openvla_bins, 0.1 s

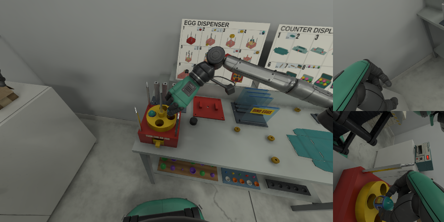R 22 -6 462, -43 39 82, -52 64 -57, 15, tips 15 26 125, 15 66 126, 7 45 62, -10 42 56, -22 42 51. L -484 -68 330, -1 67 75, -15 74 -66, 13, tips 15 -27 124, 15 -67 126, 6 -43 74, -10 -40 66, -21 -39 60. Base. Head -6 41. Camera 1297, 1 -66 -75

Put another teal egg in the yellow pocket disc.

128 128 128 128 128 128 0 128 128 128 128 128 128 128 128 128 128 128 128 128 128 128 128 128 128 128 128 128 36 128 128 128 128 128 128 128 128 128 128 128 128 128 128 128 128 128 128 128 128
